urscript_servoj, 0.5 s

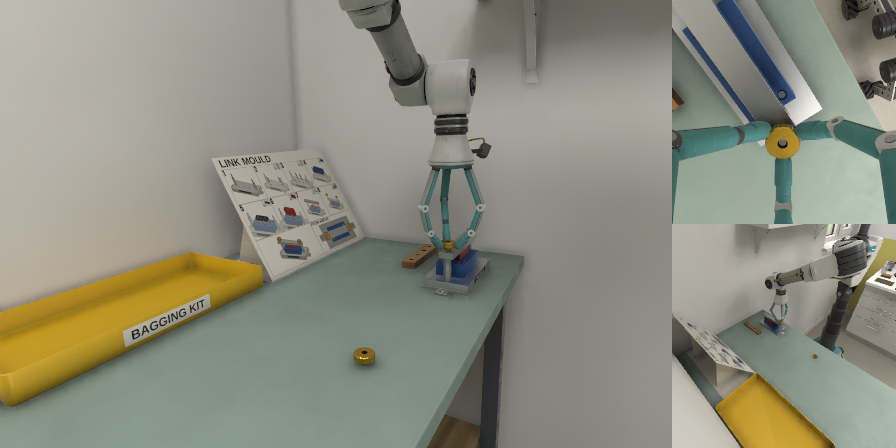R joints 108 42 103 118 -90 -62 158, -30 -569 96, 0 0 -100, 73 68 0, 24, tips 0 -19 198, 15 9 198, -17 9 198. Torso joints 443. Base. Camera 626 -147 309, -64 -73 -22, -75 66 -4
servoj([1.8790, 0.7390, 1.7938, 2.0658, -1.5679, -1.0903, 2.7560])
rq_move(220)
set_thumb([0.000, -0.019, 0.198])
set_index([0.015, 0.009, 0.198])
set_middle([-0.017, 0.009, 0.198])
set_torso([0.443])
set_base([0.000, 0.000, 0.0000])

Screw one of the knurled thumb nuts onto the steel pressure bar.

servoj([1.8784, 0.7438, 1.7966, 2.0701, -1.5548, -1.0908, 2.3405])
rq_move(215)
set_thumb([0.000, -0.020, 0.198])
set_index([0.016, 0.010, 0.198])
set_middle([-0.018, 0.009, 0.198])
